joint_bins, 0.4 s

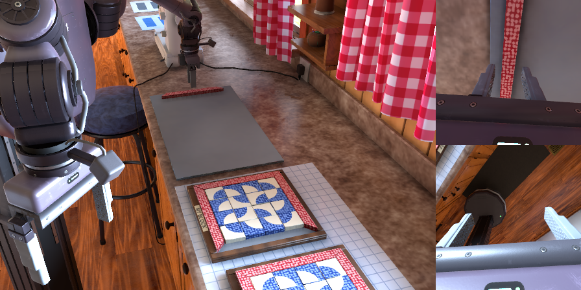R joints -22 140 25 101 -71 43 130, 468 -334 361, 0 0 -100, 0 -100 0, 110. L joints 71 117 -119 65 -49 26 -93, 18 749 62, 0 0 -100, 66 -75 0, 40. Torso joints 908. Base. Camera 826 -625 762, -39 76 -53, 90 44 -2

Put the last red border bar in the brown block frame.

128 128 128 128 128 128 128 255 142 117 99 119 146 132 136 94 128 128 128 128
